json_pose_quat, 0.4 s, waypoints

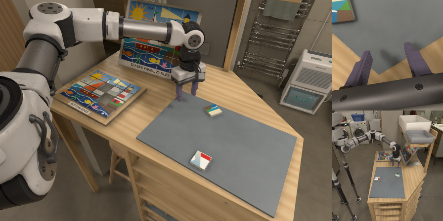R 763 -39 58, -1 0 -100, -87 49 1, 54. Base. Camera 222 -266 539, 62 36 -69, 50 -87 -1
{"arm": {"position": [0.763, -0.039, 0.058], "rotation": [0.002, 0.507, -0.862, -0.003], "gripper": 0.054}, "base": [0.000, 0.000, 0.000]}

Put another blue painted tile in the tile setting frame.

{"arm": {"position": [0.780, -0.143, 0.047], "rotation": [0.002, 0.457, -0.890, -0.001]}}
